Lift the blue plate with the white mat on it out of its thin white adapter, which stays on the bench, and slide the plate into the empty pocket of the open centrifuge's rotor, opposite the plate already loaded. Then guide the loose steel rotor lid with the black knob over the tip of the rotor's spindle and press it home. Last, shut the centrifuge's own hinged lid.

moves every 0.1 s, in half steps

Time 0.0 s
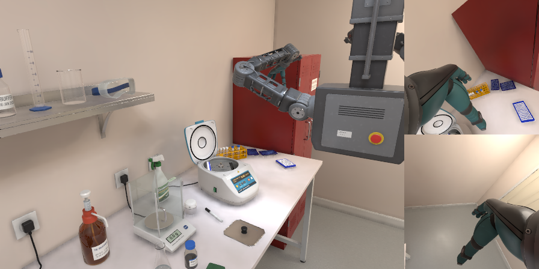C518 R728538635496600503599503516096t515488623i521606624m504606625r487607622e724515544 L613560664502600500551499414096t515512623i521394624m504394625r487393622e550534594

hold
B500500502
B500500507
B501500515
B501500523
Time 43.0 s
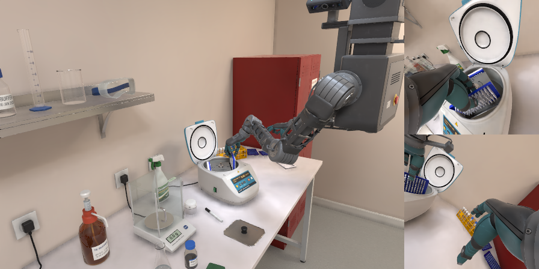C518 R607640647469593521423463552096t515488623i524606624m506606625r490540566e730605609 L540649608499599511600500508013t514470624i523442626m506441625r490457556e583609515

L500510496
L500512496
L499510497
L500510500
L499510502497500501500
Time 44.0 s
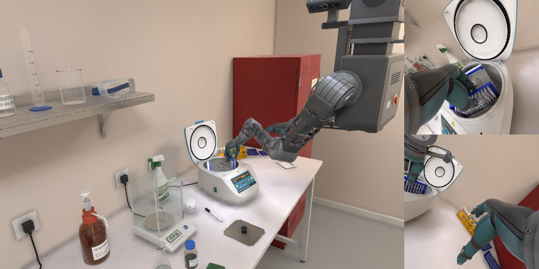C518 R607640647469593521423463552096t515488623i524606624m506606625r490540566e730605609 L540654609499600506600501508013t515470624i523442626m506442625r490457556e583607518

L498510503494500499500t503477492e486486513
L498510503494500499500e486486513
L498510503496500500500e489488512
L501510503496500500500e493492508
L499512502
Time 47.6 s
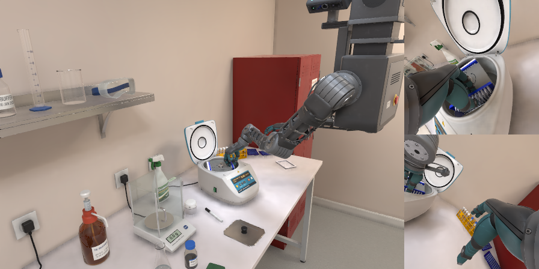C518 R607640647469593521423463552096t515488623i524606624m506606625r490540566e730606609 L539664610499600500600501508013t514470624i523442626m506442625r490457556e580604522

Lt500496499i500502499m500501499
Lt500502500i500498500m500499500
Lt500503500i499496500m500496500
Lt500505500i500491500m500492500r500501501
L499504497t501505500i500488500m500491500r500502505
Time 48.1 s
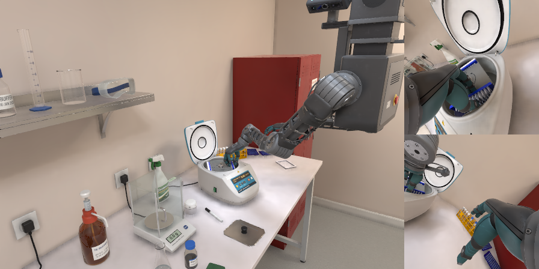C518 R607640647469593521423463552096t515488623i524606624m506606625r490540566e730606609 L539664610499600500600501508018t514473625i523441626m506439625r490457556e581604522

Lt501502500i501488500m500491500r501503506
Lt501498500i501491500r501502507
Lm500496500r500501505
Lr500500504
L499500497i501499500m500499500
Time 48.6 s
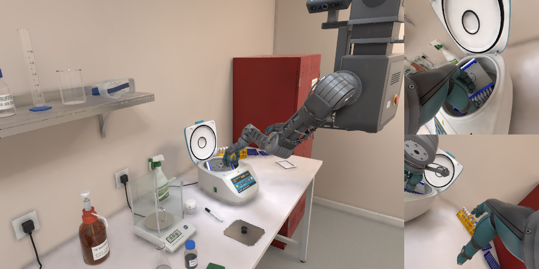C518 R607640647469593521423463552096t515488623i524606624m506606625r490540566e730606609 L539664610499600500600501508030t515474625i524429625m506430625r490460565e581604522

L499494497i501500500
L500484500i500502500m500502500
L499468502i499504500m500503500
L499458497
L501452487500504500500
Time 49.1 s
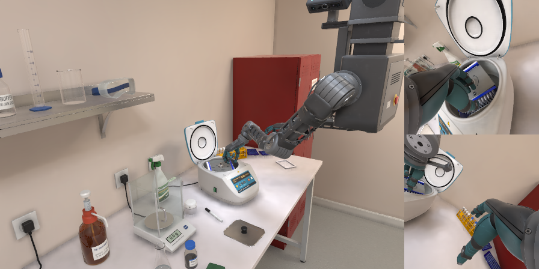C518 R607640647469593521423463552096t515488623i524606624m506606625r490540566e730606609 L539658610499600500600501508028t515474625i524431625m506432625r490460566e580604521

L504456472499510502500i500501500
L506466450498516503500
L509478429497522505500
L511490409497528505500e474526386
L512496399499532506500e471518370
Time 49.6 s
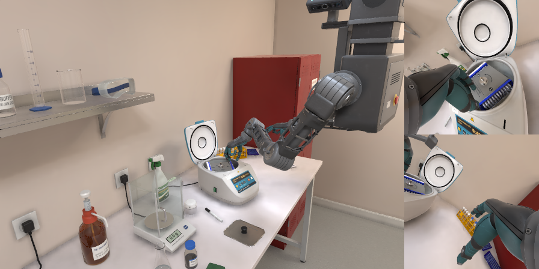C518 R607640647469593521423463552096t515488623i524606624m506606625r490540566e730605609 L541650595496600499600504492027t515474625i524432625m506432625r490460566e575610502

L510498395499534506500
L512500396496534507500
L512500396496534507500
L512500396497534505500
L510504395499532506500
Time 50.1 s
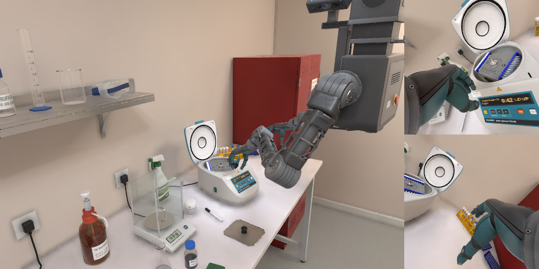C518 R607640647469593521423463552096t515488623i524606624m506606625r490540566e730605609 L543650570489599500593510465027t515474625i524432625m506432625r490460566e569608466

L509510397499532506500e475434370
L511520398496532507500e475420379
L510526399497532505500e477408392
L511532400497532505500
L510534399499532506500
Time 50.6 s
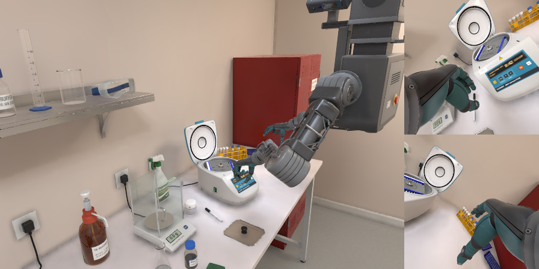C518 R607640647469593521423463552096t515488623i524606624m506606625r490540566e730605609 L545655541483599502576514437027t515474625i524432625m506432625r490460566e563587436

L509536401499532506500
L509536401497532505500
L509536401497530505500
L509534404497530505500
L509532413497528505500
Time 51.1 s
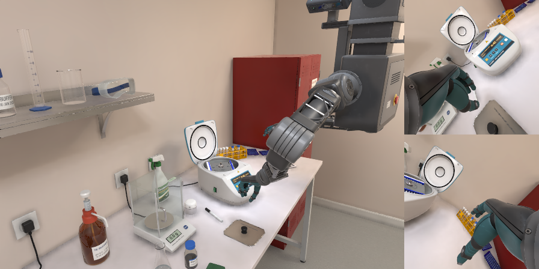C518 R607640647469593521423463552096t515488623i524606624m506606625r490540566e730605609 L548664515479597506554517418027t515474625i524432625m506432625r490460566e559561424

L507526428498524503500
L506518450499516502500
L501512470499508502500
L500506488
hold
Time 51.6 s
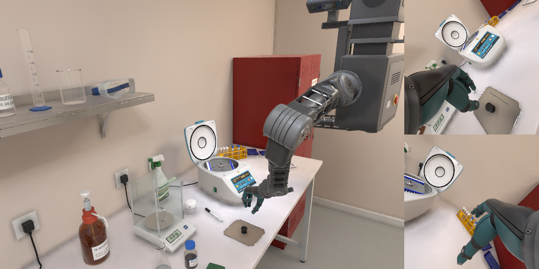C518 R607640647469593521423463552096t515488623i524606624m506606625r490540566e730605609 L549668504477597508543518411027t515474625i524432625m506432625r490460566e557554424

hold
hold
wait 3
L497508501499502497500t500508499i500492500m500492500
L494518503499502495500t500513499i500487500m500488500
L485536505497500489500
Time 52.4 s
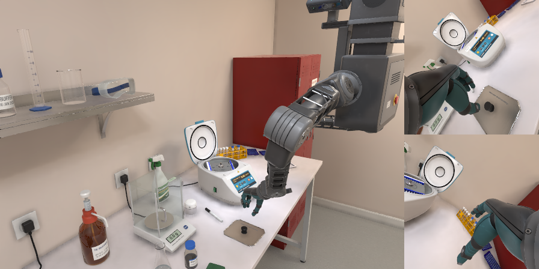C518 R607640647469593521423463552096t515488623i524606624m506606625r490540566e730605609 L548670504479597508543516411039t515480624i524426625m506426625r490460566e557555423

L480550507494500483500t500507500i500494500
L477560508493500480500
L477562508493500480500
L480558507494500483500
L483552506495500485500
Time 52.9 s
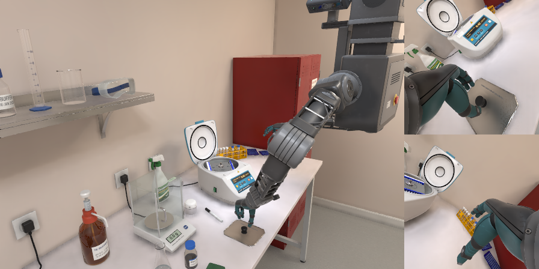C518 R607640647469593521423463552096t515488623i524606624m506606625r490540566e730605609 L543686506496600502544503410052t515487624i524420625m506420625r490460566e560568425

L490544506496500491500
L496536502
L500532500
L498528499500500500500
L500520500
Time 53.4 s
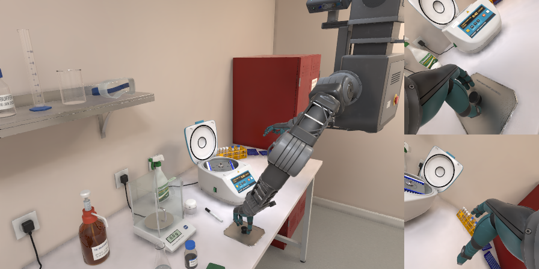C518 R607640647469593521423463552096t515488623i524606624m506606625r490540566e730605609 L542696506500600500544501410052t515487624i524420625m506420625r490460566e561576428

L500512500
L500506500
hold
hold
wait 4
L501502498498500499500t500494500i500505500m500504500
